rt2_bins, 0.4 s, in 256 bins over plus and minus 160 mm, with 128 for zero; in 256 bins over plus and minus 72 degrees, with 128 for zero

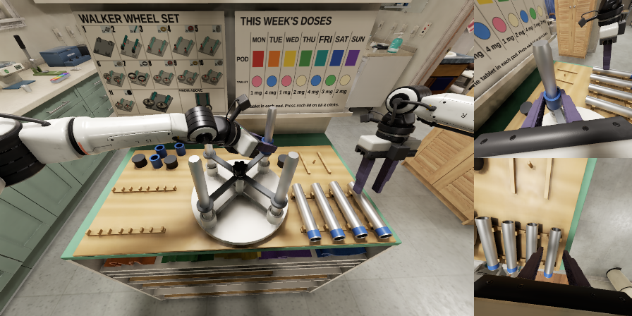R 437 -416 78, -26 0 -97, 0 -100 0, 50. L 566 -124 155, 42 -70 -58, -86 -51 0, 36. Base. Head -3 44. Camera 152 -4 499, 72 -3 -69, -5 -100 0

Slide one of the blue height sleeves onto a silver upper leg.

0 128 128 128 128 128 128 155 128 128 128 128 128 128 144 128 128 128 128 128
